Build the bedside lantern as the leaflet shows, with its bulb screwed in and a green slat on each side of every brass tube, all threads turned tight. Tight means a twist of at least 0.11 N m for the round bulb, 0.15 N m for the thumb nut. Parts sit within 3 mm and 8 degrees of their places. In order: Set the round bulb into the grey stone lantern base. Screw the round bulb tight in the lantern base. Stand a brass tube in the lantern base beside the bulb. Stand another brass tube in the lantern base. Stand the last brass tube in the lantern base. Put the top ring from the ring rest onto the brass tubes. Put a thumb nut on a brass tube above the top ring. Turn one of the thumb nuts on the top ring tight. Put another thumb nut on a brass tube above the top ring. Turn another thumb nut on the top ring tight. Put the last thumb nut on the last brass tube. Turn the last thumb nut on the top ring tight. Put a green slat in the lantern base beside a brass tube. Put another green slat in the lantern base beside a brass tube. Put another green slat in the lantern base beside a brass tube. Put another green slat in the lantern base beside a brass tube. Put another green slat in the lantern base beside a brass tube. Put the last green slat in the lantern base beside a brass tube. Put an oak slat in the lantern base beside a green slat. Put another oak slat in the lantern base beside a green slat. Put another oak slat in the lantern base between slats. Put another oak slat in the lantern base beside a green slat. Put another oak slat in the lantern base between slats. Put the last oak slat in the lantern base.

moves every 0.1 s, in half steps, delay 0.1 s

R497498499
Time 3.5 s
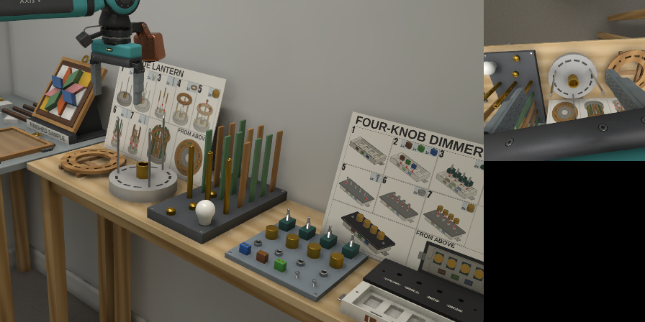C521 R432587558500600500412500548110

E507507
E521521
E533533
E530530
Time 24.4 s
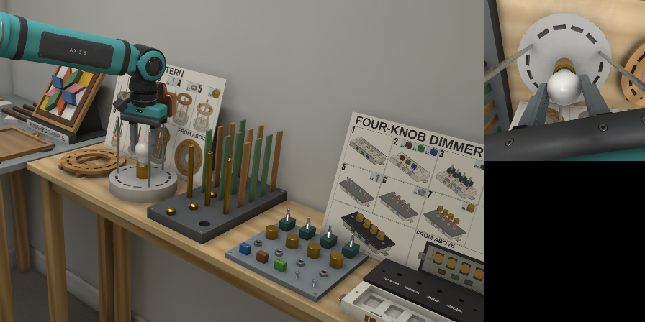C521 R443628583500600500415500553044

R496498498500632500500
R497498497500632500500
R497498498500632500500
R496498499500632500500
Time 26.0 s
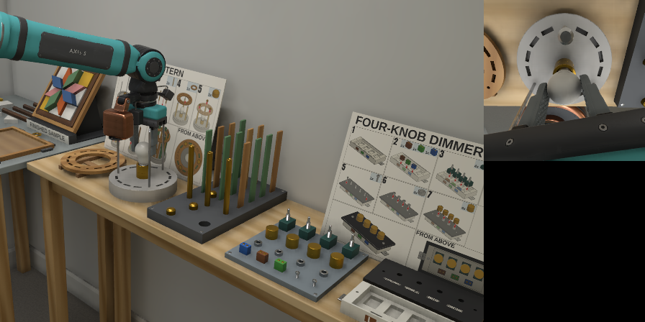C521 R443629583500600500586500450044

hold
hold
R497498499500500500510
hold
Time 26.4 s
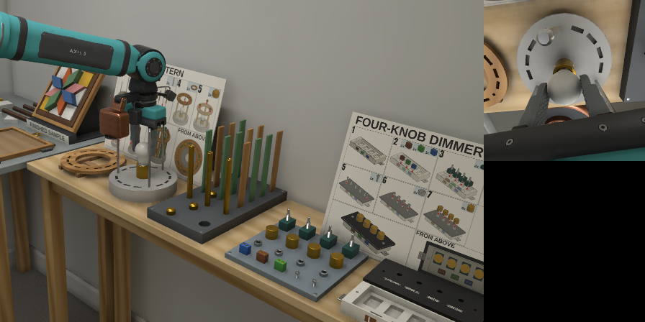C521 R443629583500600500585500448047

hold
hold
R499498498500492500500
R499498498500456500500
R497498499500412500500
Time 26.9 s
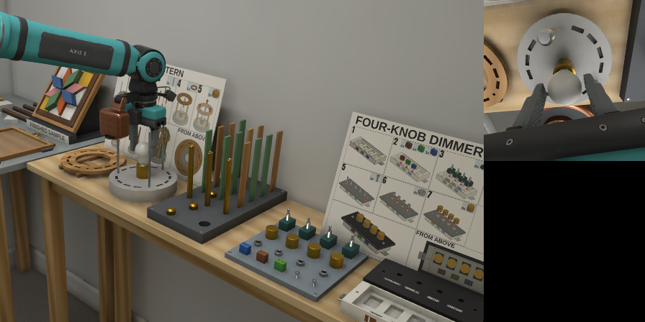C521 R443629583500600500587500450054

R497496499500382500500
R497496499500370500500
R498498498500368500500
R498498500500366498500
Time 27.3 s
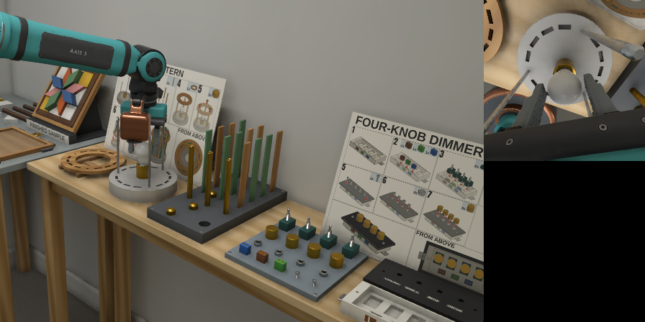C521 R443629583499600500598501518054

R498498499501368498500
R498496499501368498500
R497496497500368500500
R497498500500368500500
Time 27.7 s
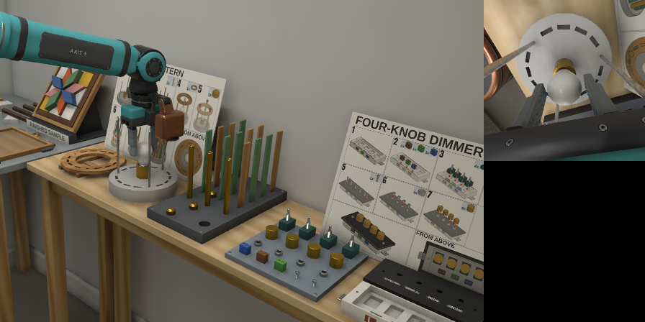C521 R443629583500600500554500584054

R497498499500368500500
R498498499502368499500
R498496498502368500500
R498496498502368500500
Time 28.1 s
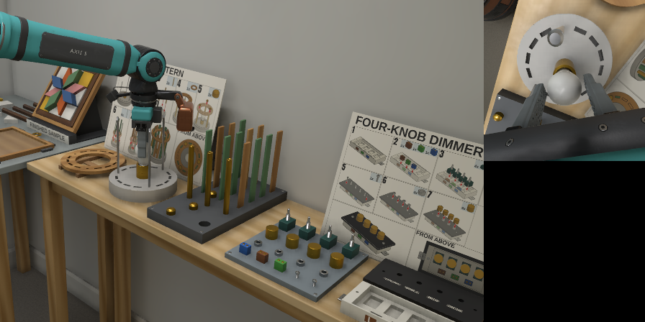C521 R443629583500600500476500597054

R498498499500368500500
R498498499500368500500
R497498500500368500500
R499498498500368500500
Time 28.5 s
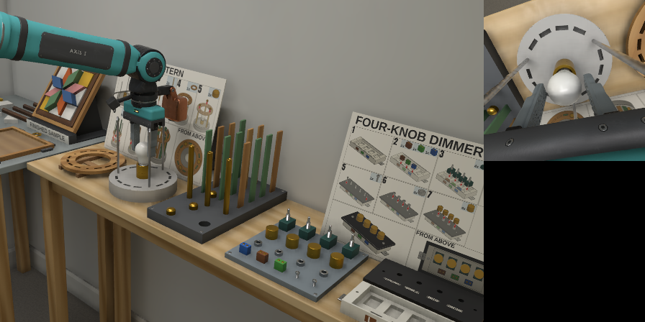C521 R443629583500600500413500549054

R497498499500368500500
R498496498500368500500
R498496500500368500500
R498496500500368500500
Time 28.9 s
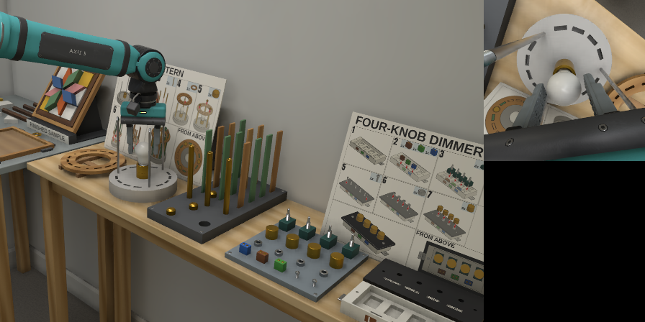C521 R443629583500600500408500461054

R498498499500366500500
R498498499499366502500
R499498499499368501500
R499498498500368500500
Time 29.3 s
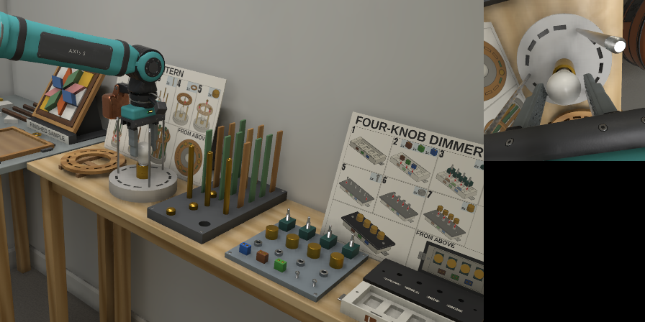C521 R443629583500600500457500410054

R497498499500368500500
R498496498500376500500
R498496500500414500500
R498498500500456500500
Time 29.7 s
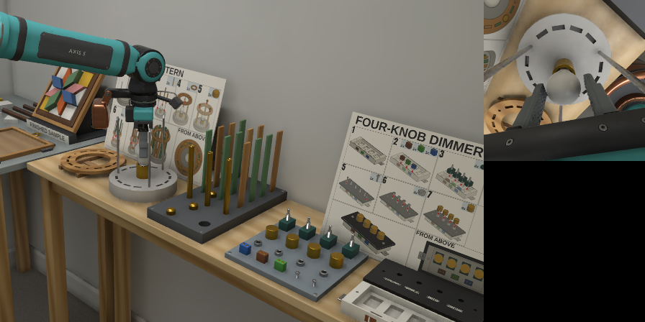C521 R443629583500600500533500405054

hold
R498498499498498499496
hold
R498496499500500500496
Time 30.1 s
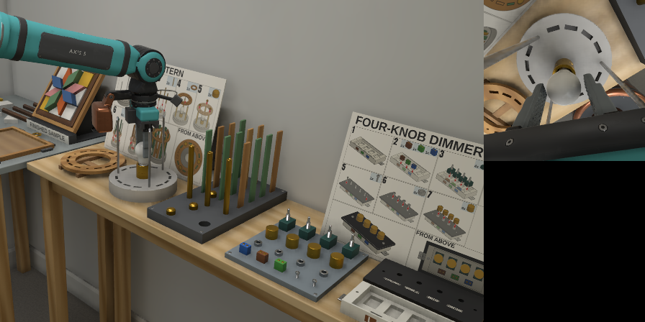C521 R443629583500600500543500410050

hold
R498498499500500500496
hold
R498498499500508500496
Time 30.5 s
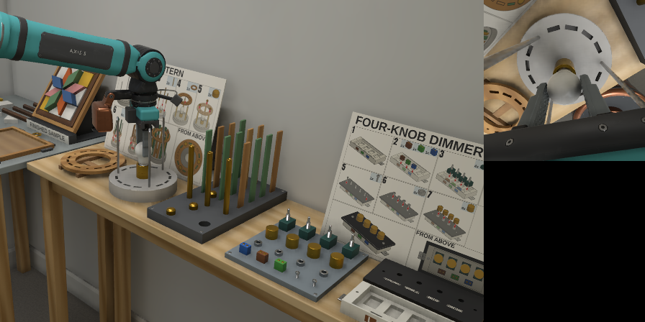C521 R443629583500600500543500410044

R498498499500546500500
R498498499500590500496
R498498499500620500500
R498498498500630500500
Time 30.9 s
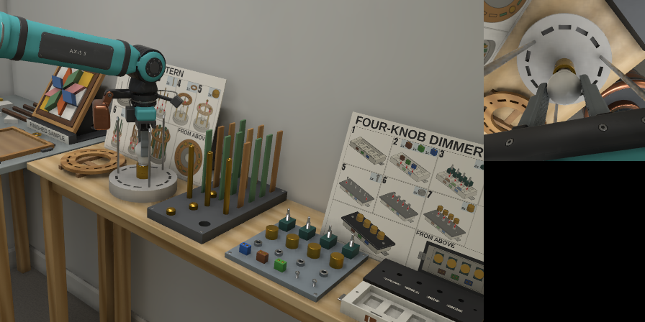C521 R443629583500600500501500400043

R498498498500632500500
R498498498500632500500
R497498499500632500500
R498498497500632500500
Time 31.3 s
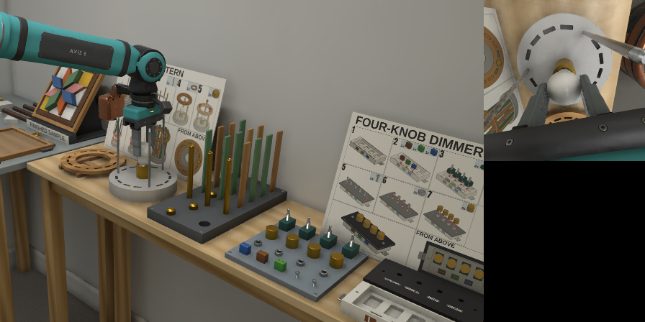C521 R443629583500600500436500424043

R497498497500632500500
R497498498500632500500
R499498497500632500500
R498498498500632500500
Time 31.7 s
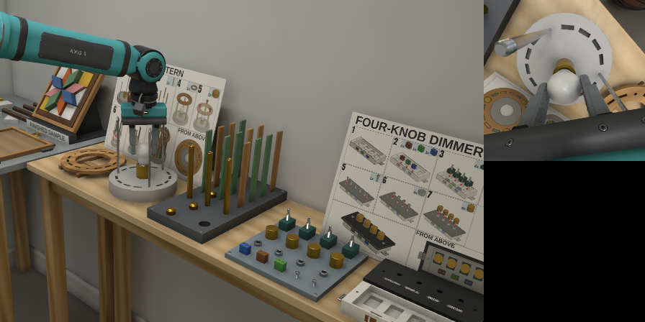C521 R443629583500600500400500504043

R498498498500632500500
R498498499500632500500
R496498497500632500500
R496498498500632500500
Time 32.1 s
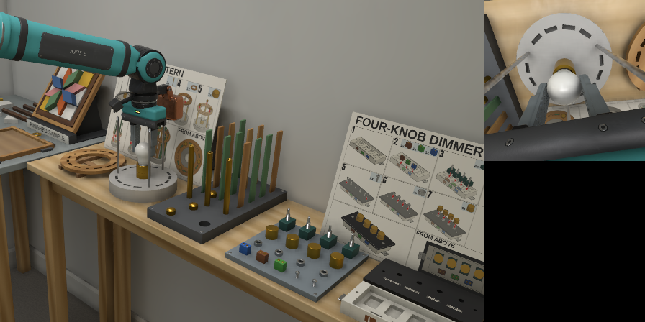C521 R444629583500600500427500569043

R497498497500632500500
R497498498500632500500
R496498499500632500500
R498498498500634500500
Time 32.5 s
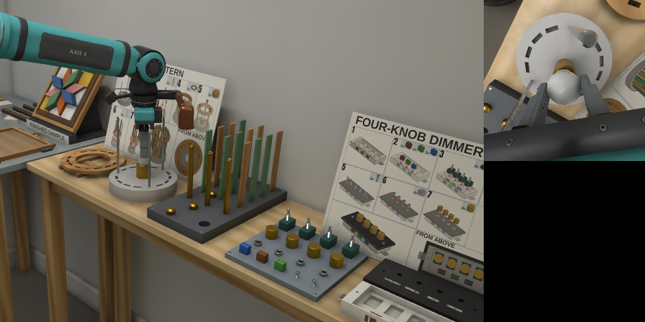C521 R443629583500600500500500600043

R498498498500634500500
R497498499500632500500
R497498499500632500500
R497498500500632500500
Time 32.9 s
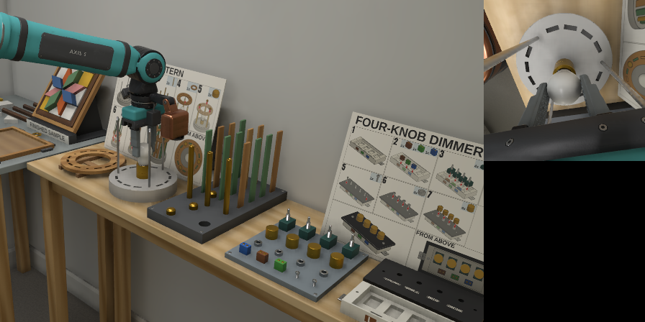C521 R443630583500600500573500568043

R498498499500634500500
R496498498500634500500
R497498497500634500500
R498498498500628500500
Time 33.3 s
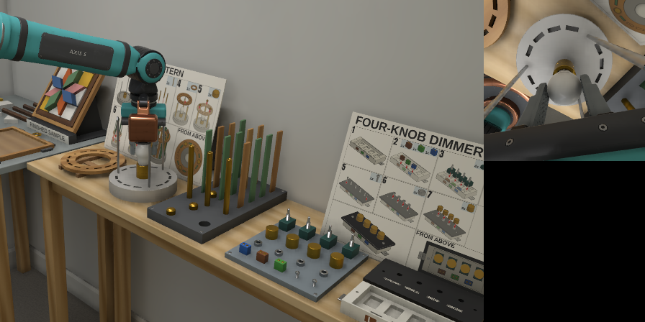C521 R443630583500600500600500495045

R498498498500590502500
R497498499501548502500
hold
hold
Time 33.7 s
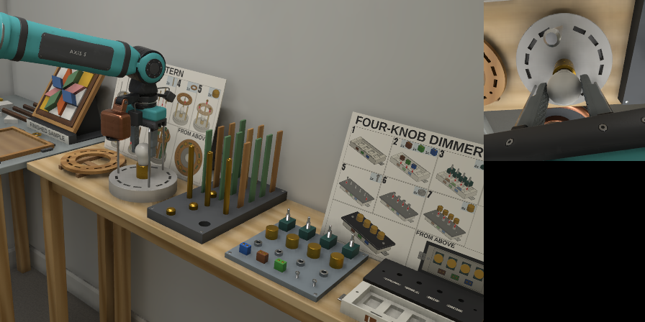C521 R443630583500600500586500448044

hold
R497498499500502500512
hold
hold
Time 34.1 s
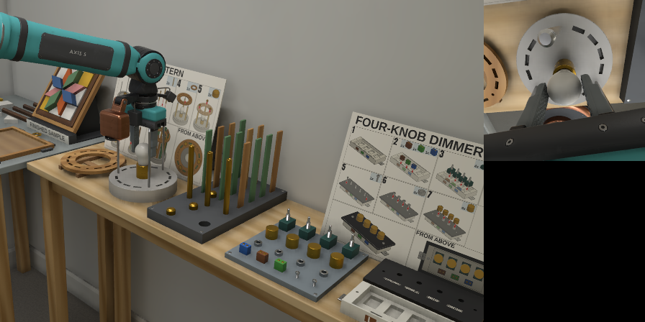C521 R443630583500600500585500448056

hold
R499496498500494500500
R499496498500464500500
R497496499500430500500
R497498499500404500500
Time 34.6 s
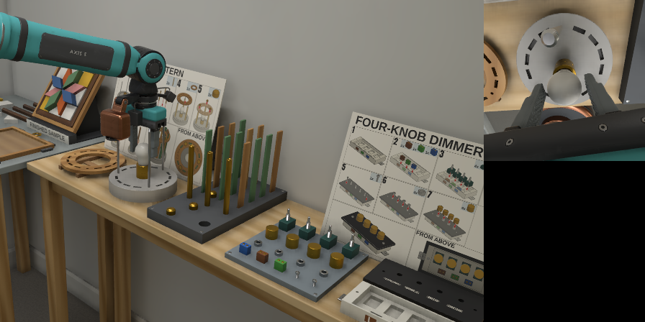C521 R443630583500600500591500458056

R497494499499402498500
R498472498500430498500
R498444498500462498500
R502416496500476500500
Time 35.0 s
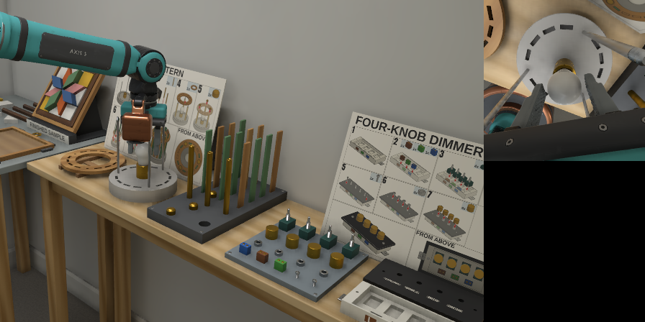C521 R443627583500600500600500509056

R511400491500472500493
R531400478500462500500
R550410462500458500493
R568432449500456500500
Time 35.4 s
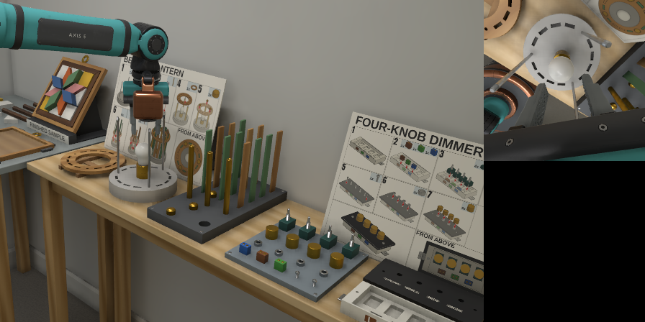C521 R447611580500600500596500527042

R582452440500456500493
R590474435500456500500
R592490433500456500497
R589510433501456498500
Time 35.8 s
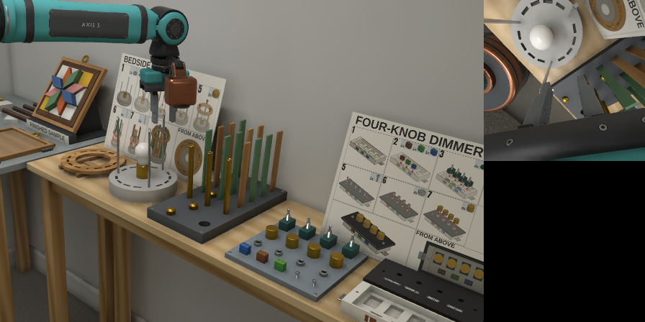C521 R462603570499600500585500552032

R581532439499458497500
R560554455500464497500
R535570472498474499500
R514568489
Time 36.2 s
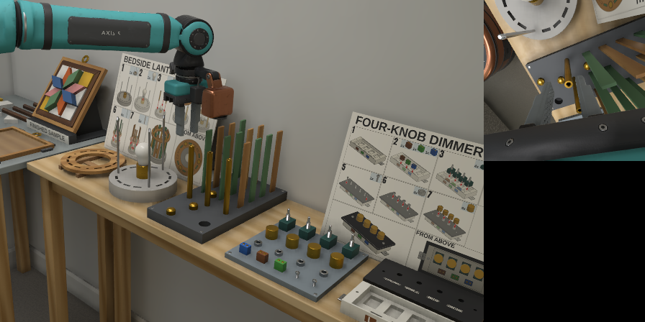C521 R475610561500600500570500572032

R503552494
R499528499
hold
hold
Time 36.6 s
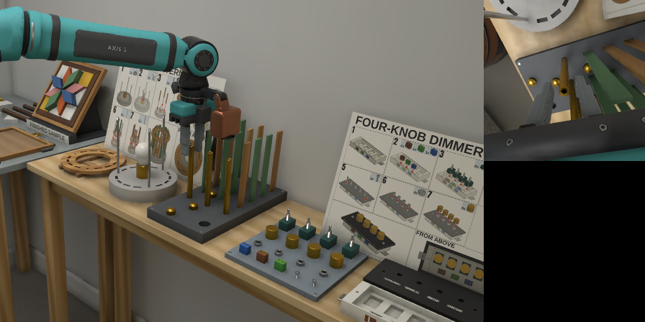C521 R476619560500600500567500574032

hold
E500502
E500519
E500548
R497496500500498500500 E500579
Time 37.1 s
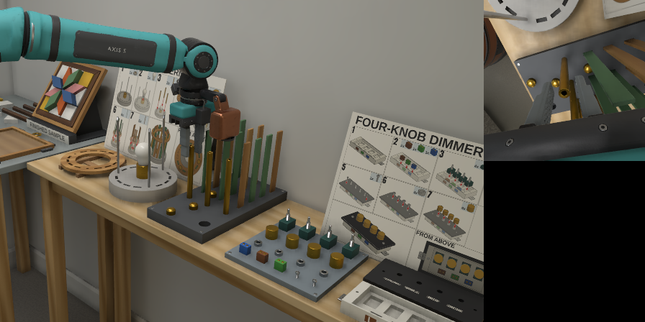C521 R476619560500600500567500574032

E500596
E500592
E500566
hold
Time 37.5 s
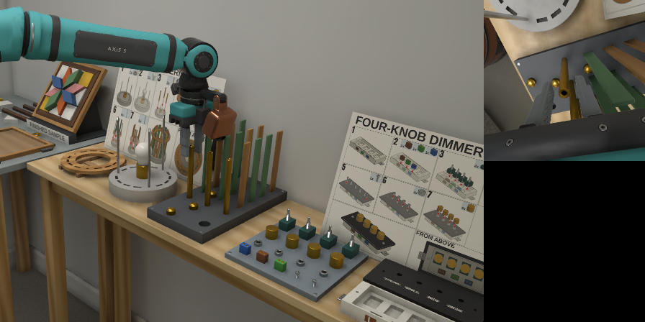C521 R476619560500600500567500575032

hold
hold
hold
hold
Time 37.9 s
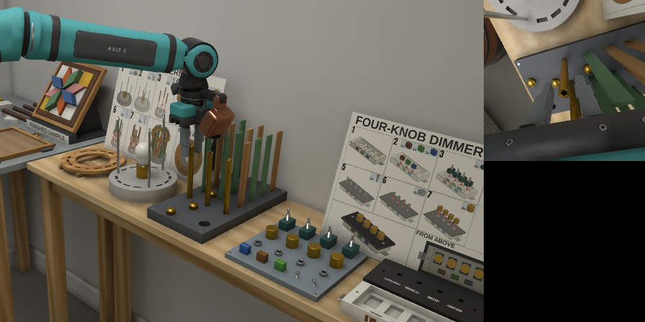C521 R476619560500600500567500575032

hold
R497498500500500500493
hold
R497498500500500500493
R497496497
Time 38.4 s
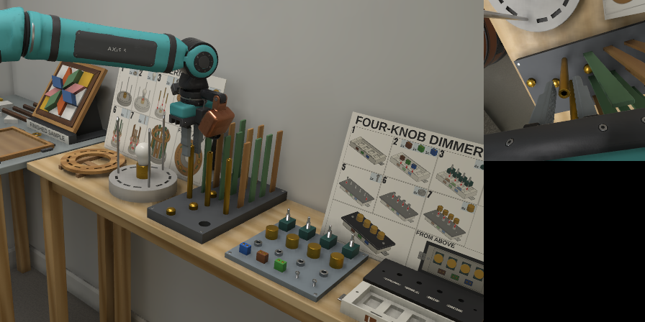C521 R476619560500600500567501575018

R497496497501500499493
hold
R497496500500500500495
hold
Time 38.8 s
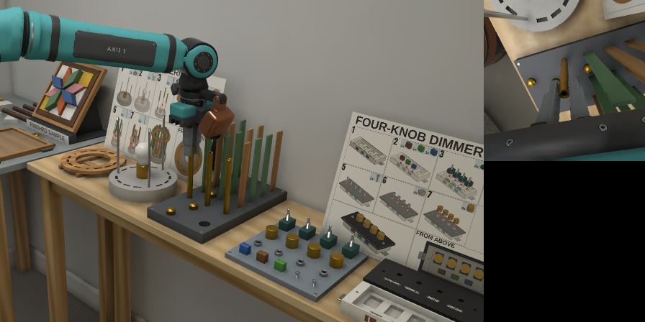C521 R476619560500600500567500575014

R497496500500500500495
R497478500
R497454500
R497420500
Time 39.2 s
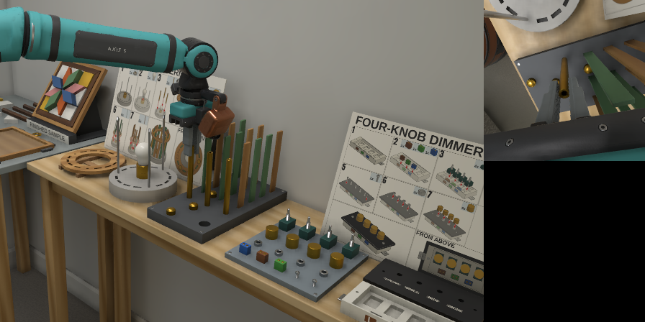C521 R476617560500600500567500575014

R494392500
R487376501
R479370503
R464374508
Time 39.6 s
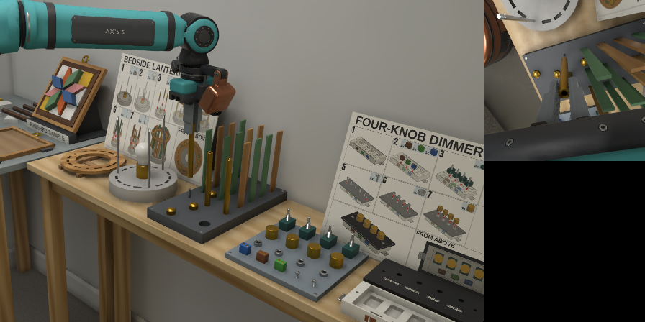C521 R475599560500600500567500575014

R451380511
R431392516
R414406521
R402432523
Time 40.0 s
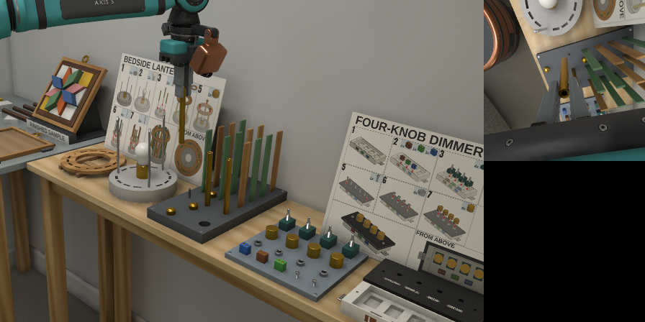C521 R466579562500600500567500575014

R402456523
R422488518
R451510511
R479518503
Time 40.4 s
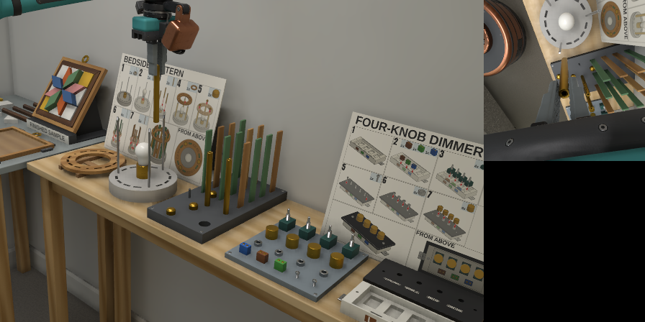C521 R451573566500600500567500575014

R492510500
R496502498
hold
hold
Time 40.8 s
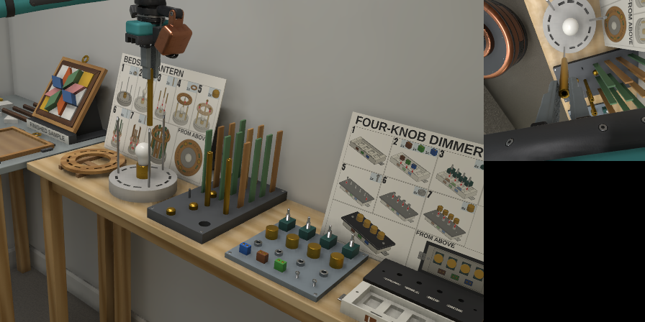C521 R450575566500600500567500575014

R497502500
R496508498
R496514498
R496514498
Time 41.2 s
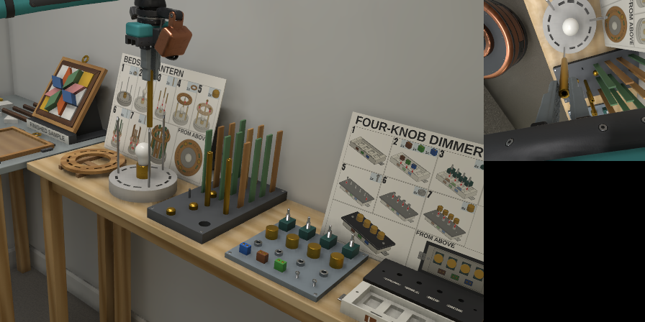C521 R450577566500600500567500575014

R497510500
hold
hold
hold
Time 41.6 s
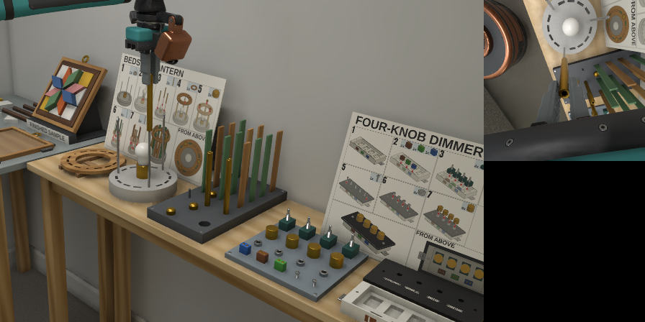C521 R450578566500600500567500575014

R497532497
R497566497
R496592498
R497594500
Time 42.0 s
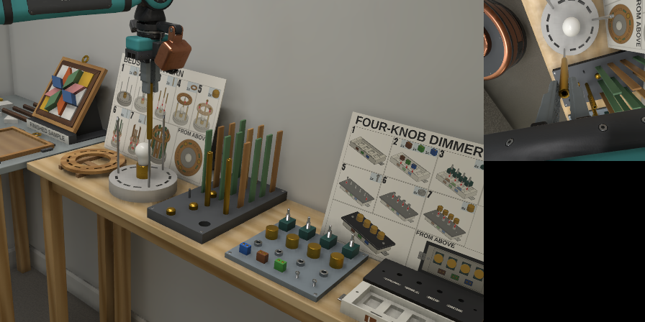C521 R450588566500600500567500575014

R496594498
R496592498
R496592498
R497590500
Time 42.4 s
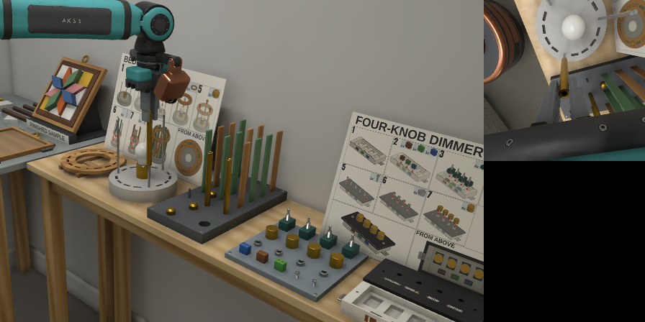C521 R450605566500600500567500575014

R497574500
R496552498
R496526498
hold
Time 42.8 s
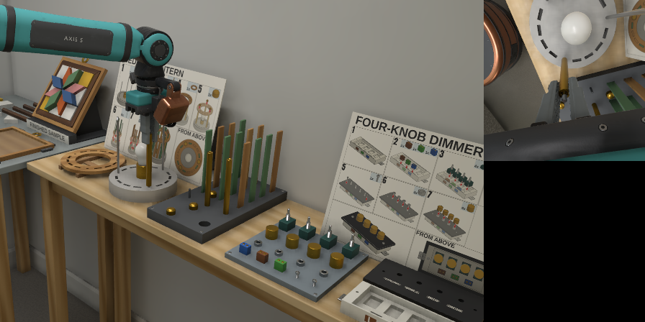C521 R450616566500600500567500575014

hold
R499500499500500500518
hold
hold
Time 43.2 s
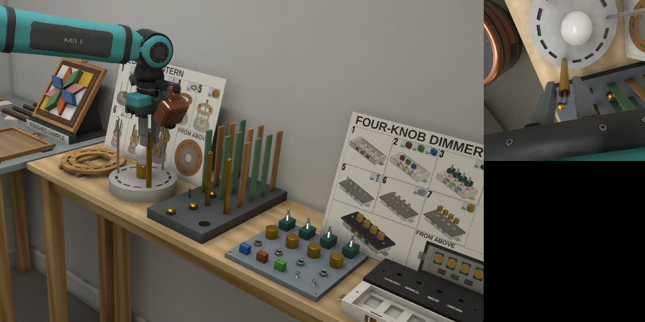C521 R450617566500600500567500575032

hold
R496494498
R497472500
R500448497
R519426491
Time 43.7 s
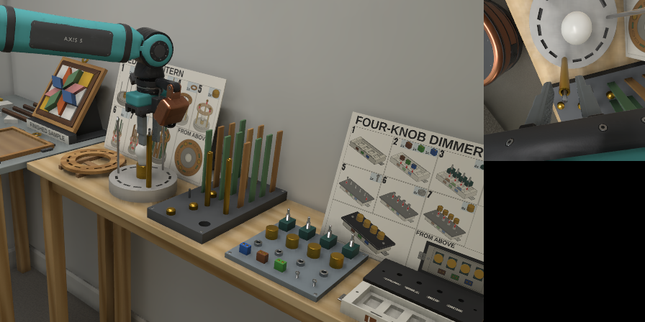C521 R450613566500600500567500575032

R542422481500498500500
R574442469500496500500
R596468458500494500500
R612492452500494500500
